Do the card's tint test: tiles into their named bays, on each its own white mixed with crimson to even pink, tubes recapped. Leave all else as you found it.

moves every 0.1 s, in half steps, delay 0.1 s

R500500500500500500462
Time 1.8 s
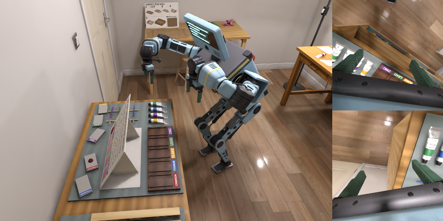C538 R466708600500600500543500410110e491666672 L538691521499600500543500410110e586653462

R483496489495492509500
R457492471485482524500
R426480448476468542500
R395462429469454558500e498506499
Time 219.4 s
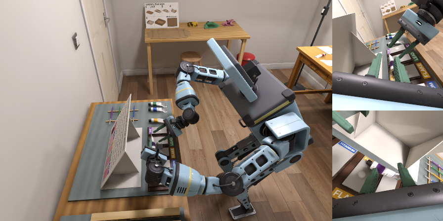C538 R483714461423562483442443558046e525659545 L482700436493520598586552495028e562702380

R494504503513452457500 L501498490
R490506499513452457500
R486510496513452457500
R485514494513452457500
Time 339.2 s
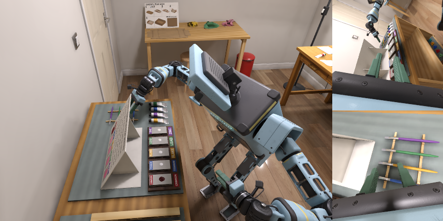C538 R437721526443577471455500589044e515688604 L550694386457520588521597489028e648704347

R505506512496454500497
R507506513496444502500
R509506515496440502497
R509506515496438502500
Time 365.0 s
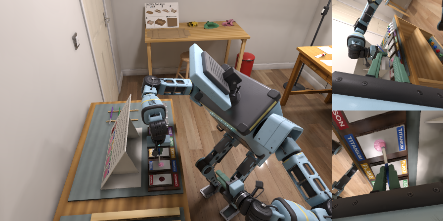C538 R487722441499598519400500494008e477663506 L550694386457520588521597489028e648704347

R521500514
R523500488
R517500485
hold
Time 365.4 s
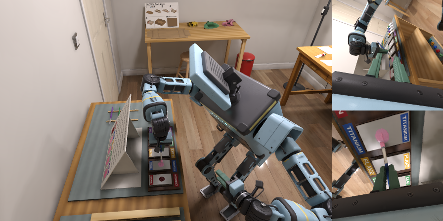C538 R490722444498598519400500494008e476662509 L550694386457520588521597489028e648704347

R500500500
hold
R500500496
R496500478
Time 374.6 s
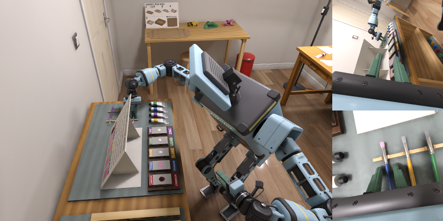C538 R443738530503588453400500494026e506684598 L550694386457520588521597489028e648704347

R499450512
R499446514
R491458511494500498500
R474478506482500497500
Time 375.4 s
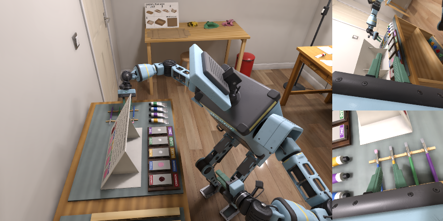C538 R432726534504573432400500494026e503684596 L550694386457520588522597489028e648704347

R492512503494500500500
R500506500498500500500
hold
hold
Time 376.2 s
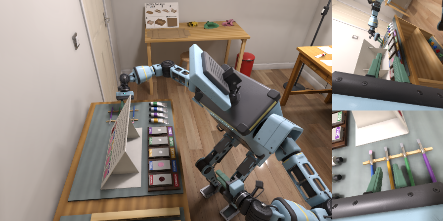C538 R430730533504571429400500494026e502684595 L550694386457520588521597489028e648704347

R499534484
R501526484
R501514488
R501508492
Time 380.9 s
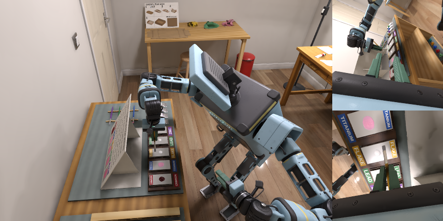C538 R482714452500600501400500494008e472670527 L550694386457520588522597488028e648704347

R509488383e525486388
R509494387
R507506413
R504518444
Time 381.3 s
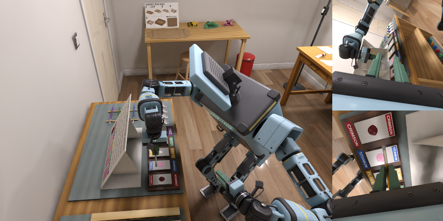C538 R484712426500600500400500494008e477667502 L550694386457520588522597489028e648704347

R498526472
R497524492
R498514500
hold
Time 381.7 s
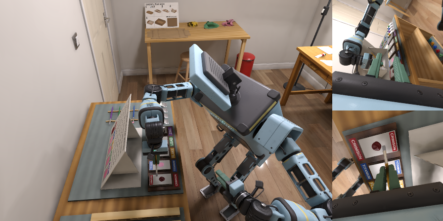C538 R485716418500600500400500494008e480670495 L550694386457520588521597489028e648704347

hold
hold
R510504505
R521508510
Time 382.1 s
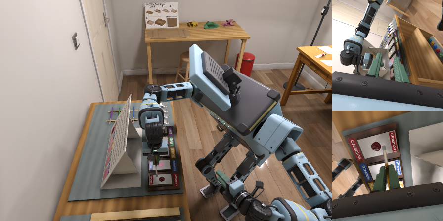C538 R485717419500600499400500494008e479670496 L550694386457520588521597489028e648704347

R525510512
R521510510
R513512507
R504514502
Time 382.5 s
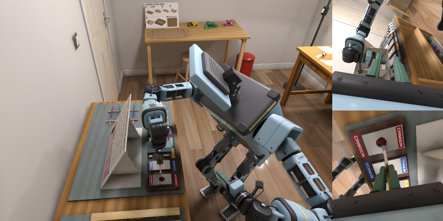C538 R490719421500600499400500494008e479671497 L550694386457520588521597489028e648704347

R500512500
R500508500
hold
hold
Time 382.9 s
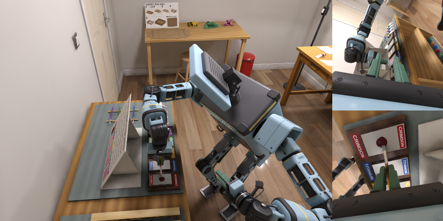C538 R490721421500600500400500494008e478672498 L550694386457520588521597489028e648704347

hold
R500502500
hold
R500502500
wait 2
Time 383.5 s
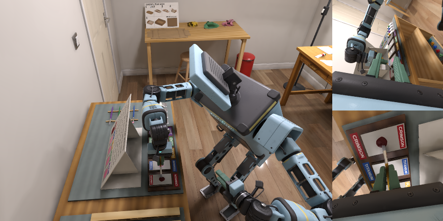C538 R490722421500600500400500494008e478672498 L550694386457520588521597489028e648704347

R500502500
hold
R500502500
hold
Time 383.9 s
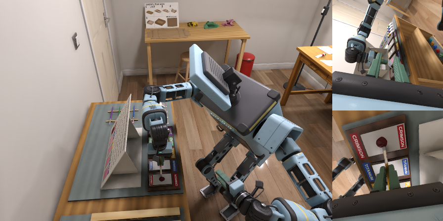C538 R490722421500600500400500494008e478673498 L550694386457520588521597489028e648704347

hold
hold
R500490500
R500480504
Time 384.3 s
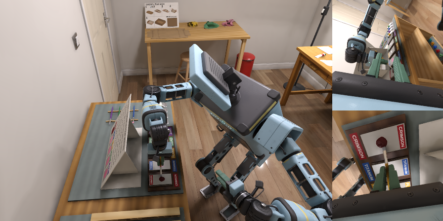C538 R490722421500600500400500494008e478673498 L550694386457520588521597489028e648704347

R497474518504500502500
R491472537506500502500
R485476565510500501500
R481482592514500501500
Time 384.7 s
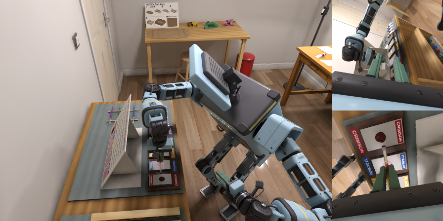C538 R489717425499600502400499494008e478670500 L551694386457520588521597489028e648704347

R478486604516500501500
R478488604516500501500e488474577
R480492596514500501500e494468573
R483496584512500501500e497476564
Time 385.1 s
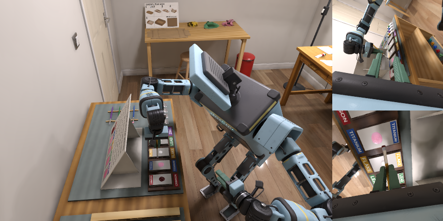C538 R485714446499599512400500494008e474667515 L550694386457520588521597489028e648704347

R490508553510500499500
R494512523
R498510506
hold
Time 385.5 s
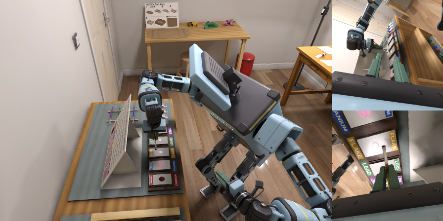C538 R482715458499598519400500494008e473664525 L550694386457520588521597489028e648704347

R500500500
hold
R502500500
R512506499
R522512498
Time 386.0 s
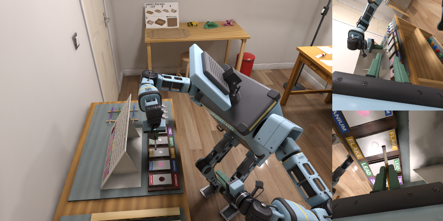C538 R482715459499598519400500494008e473665525 L550694386457520588521597489028e648704347

R526516500
R522516500
R512514501
R502512502
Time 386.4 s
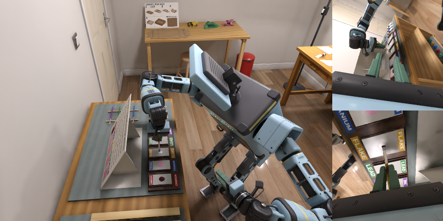C538 R487718458499598519400500494008e473666524 L550694386457520588521597489028e648704347

R498508500
R498504500
R502502506
R505502510
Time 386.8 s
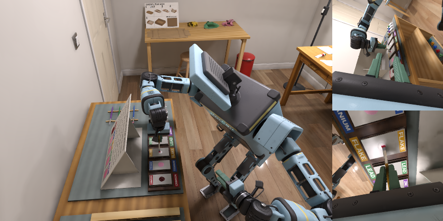C538 R487720459499598519400500494008e473667524 L550694386457520588521597489028e648704347

R506500506
R508500495
R505500488
R501500484
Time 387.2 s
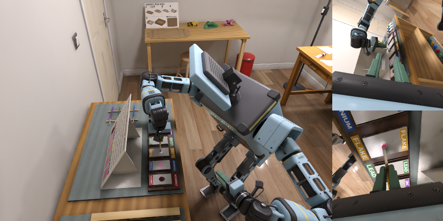C538 R489720459499598519400500494008e473667525 L550694386457520588521597489028e648704347

R493500493
R490502503
R493502513
R497502516
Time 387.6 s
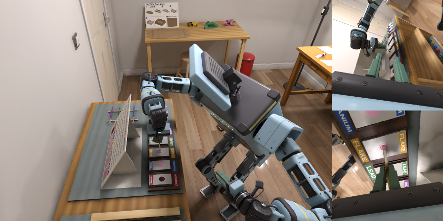C538 R487720459499598519400500494008e473667524 L550694386457520588521597489028e648704347

R505500514
R510500505
R507500493
R505500484
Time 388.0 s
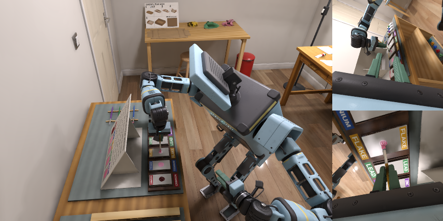C538 R489720460499598519400500494008e473667526 L550694386457520588521597489028e648704347

R497500484
R491500491
R490502505
R493502517
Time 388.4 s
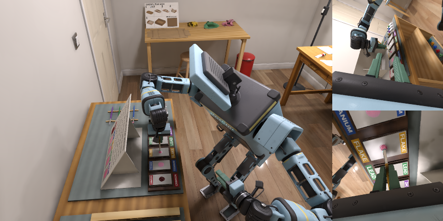C538 R488720458499598519400500494008e473667523 L550694386457520588521597489028e648704347

R499500518
R507500513
R510500501
R509500489
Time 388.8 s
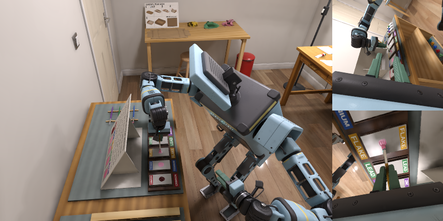C538 R488720461499598519400500494008e472668526 L550694386457520588521597489028e648704347

R503500482
R495500484
R490502495
R489502509
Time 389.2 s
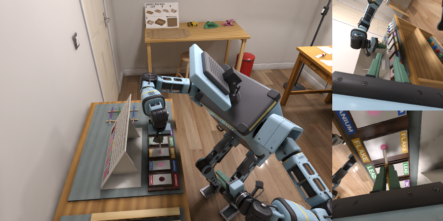C538 R488720458499598519400500494008e473668523 L550694386457520588521597489028e648704347

R493500519e500496520
R502500520e500492522
R509500511
R512500499
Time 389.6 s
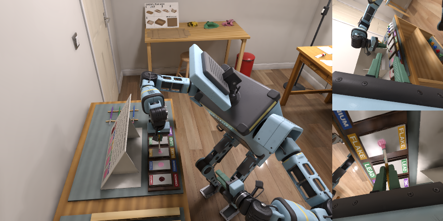C538 R487720461499598519400500494008e473667526 L550694386457520588521597488028e648704347

R509502487
R502500478
R495500482
R488500495
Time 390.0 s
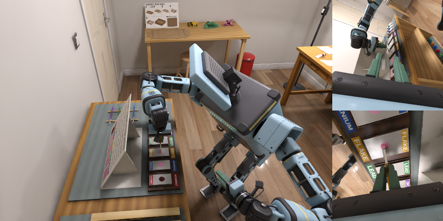C538 R489721458499598519400500494008e473667524 L550694386457520588521597489028e648704347

R487500513
R494500523
R504500520
R511500511
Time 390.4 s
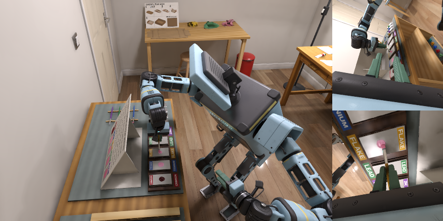C538 R487721461499598519400500494008e473667526 L550694386457520588521597489028e648704347

R514500495
R511500483
R507500485
hold
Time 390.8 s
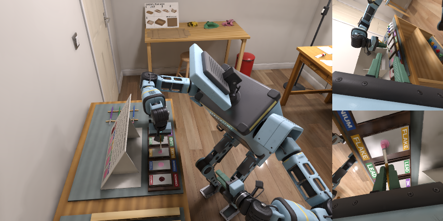C538 R489721459499598519400500494008e473667524 L550694386457520588521597489028e648704347

hold
hold
R493502493
R487502487
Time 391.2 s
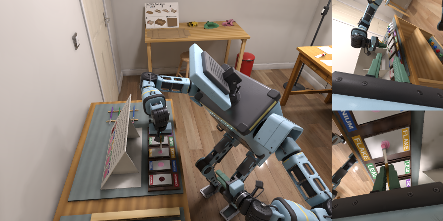C538 R489721459499598519400500494008e473667524 L550694386457520588521597489028e648704347

R486500497
R487500513
R496502524
R506502524
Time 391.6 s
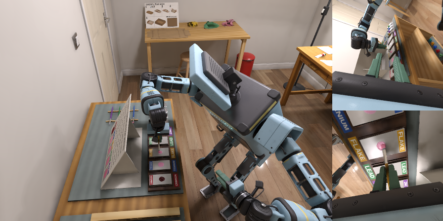C538 R487721460499598519400500494008e473668525 L550694386457520588521597489028e648704347

R513500509
R515500491
R508500477
R498500474
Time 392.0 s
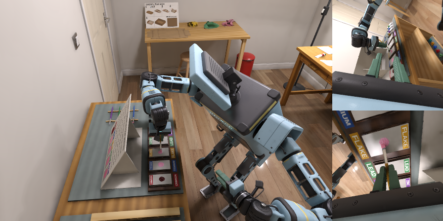C538 R489721460499598519400500494008e472668526 L550694386457520588521597489028e648704347

R489500487
R484500503
R487500519e500494522
R496500526
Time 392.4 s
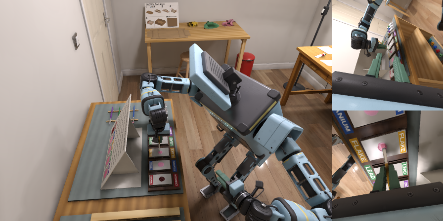C538 R487721459499598519400500494008e473668524 L550694386457520588521597489028e648704347

R510500519
R517500507
R513500489
R508500475
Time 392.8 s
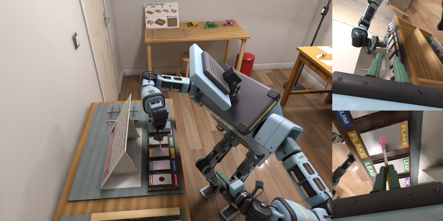C538 R489721462499598519400500494008e473667527 L550694386457520588521597489028e648704347

R496500476
R485500485
R482502505
R488502523
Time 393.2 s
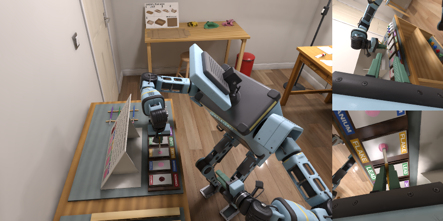C538 R487721458499598519400500494008e473667523 L550694386457520588521597489028e648704347

R500500530
R512500521
R518500501
R517500483
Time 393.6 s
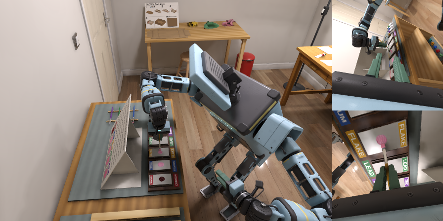C538 R488721463499598519400500494008e472668528 L550694386457520588521597489028e648704347

R506500473
R492500475
R483502491
R481502512
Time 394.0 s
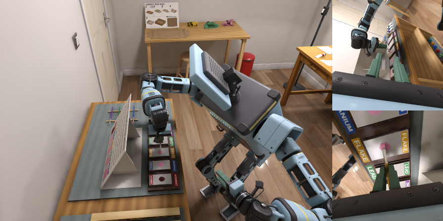C538 R488721458499598519400500494008e473668523 L550694386457520588521597489028e648704347

R490500527
R503500532
R513500517e501494514
R520500498e502490496
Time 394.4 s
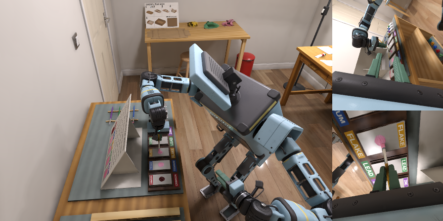C538 R487722463499598519400500494008e472668528 L550694386457520588521597489028e648704347

R514500479
R503500468
R490502477
R479500494
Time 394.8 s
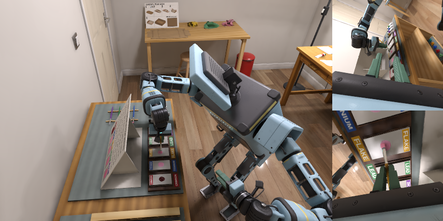C538 R489722458499598519400500494008e473667524 L551694386457520588521597489028e648704347

R481500516
R492500531
R506500530
R517500517
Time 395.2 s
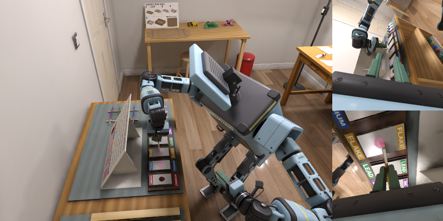C538 R486722462499598519400500494008e472668527 L550694386457520588521597489028e648704347

R519500492
R514500473
R499502468
R486502477
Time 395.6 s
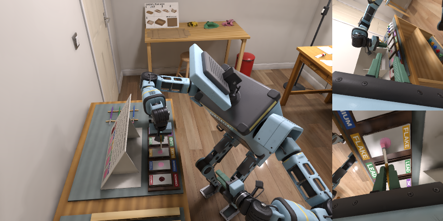C538 R489722459499598519400500494008e473668524 L551694386457520588521597489028e648704347

R480500500
R479500520
R487500519
hold
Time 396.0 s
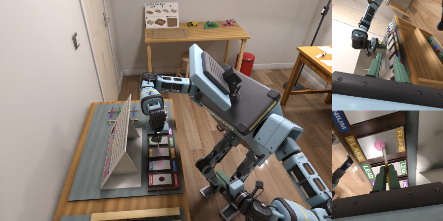C538 R486722461499598519400500494008e472668526 L550694386457520588521597489028e648704347

hold
hold
R507500513
R514500525
